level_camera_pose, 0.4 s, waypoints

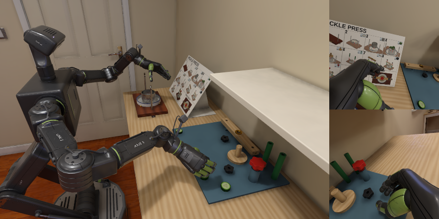R 168 556 555, 67 64 37, 48 1 -88, 19, tips 15 30 125, 21 64 125, 4 64 125, -13 64 121, -28 66 109. L -28 411 1077, 37 64 -67, -87 -1 -49, 96, tips 15 12 123, 21 -104 125, 4 -106 126, -13 -107 122, -28 -104 102. Base. Camera 637, 0 50 87, 100 1 0
R542639389567564537548501412019t500500500i500500500m500500500r500500500l500500500 L493603519537564433413499451096t500500500i500500500m500500500r500500500l500500500 B500500500

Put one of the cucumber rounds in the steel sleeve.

R542639389567564538548501412019t500499499m499500500l500499500 L493603520537564433413499451096i500499500m499500500 B499499493
